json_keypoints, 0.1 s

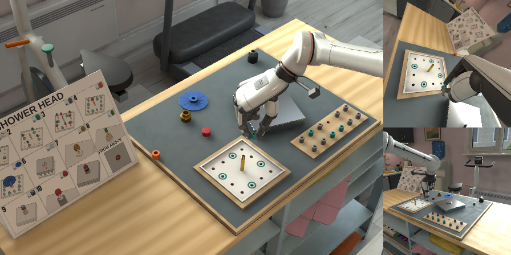R 572 83 945, -2 -2 -100, 55 84 -3, 0, tips 21 51 176, 23 81 178, 9 64 89, -14 60 80, -31 59 72. Base. Camera -119 938 2008, 54 -48 -69, -67 -75 0
{"arm": {"points": [574.2, 85.2, 1065.1, 566.5, 74.4, 945.4, 577.6, 91.4, 944.9], "thumb": [20.9, 51.0, 176.3], "index": [22.5, 81.5, 178.2], "middle": [9.4, 63.7, 89.2], "ring": [-14.1, 60.4, 79.8], "little": [-31.1, 59.2, 72.2]}, "base": [0.0, 0.0, 0.000]}

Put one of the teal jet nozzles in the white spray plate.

{"arm": {"points": [586.1, 125.3, 1061.3, 580.2, 115.7, 941.4, 590.6, 132.8, 941.2], "thumb": [22.5, 62.1, 172.8], "index": [24.3, 70.8, 174.5], "middle": [9.3, 63.6, 88.9], "ring": [-14.3, 60.4, 79.8], "little": [-30.2, 58.7, 72.5]}}
